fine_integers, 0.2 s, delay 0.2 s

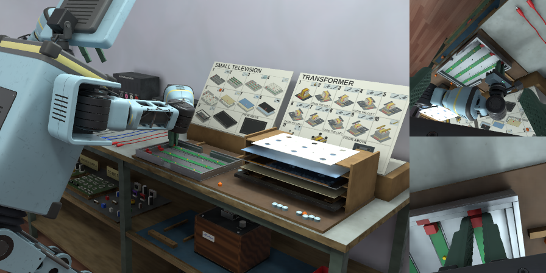R 595 -5 836, -4 2 -100, 100 0 -4, 13. L 368 190 1174, 17 -45 -88, 86 50 -9, 110. Base. Camera -547 -1266 1353, 70 66 -28, 69 -72 3
59456,-470,83614,-21932,-21901,152,1277,36774,19045,117370,13389,23726,-4469,11000,0,0,0

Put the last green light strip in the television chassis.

59452,-648,83344,-21978,-21859,150,668,36766,19055,117372,13390,23724,-4470,11000,-2,-6,0
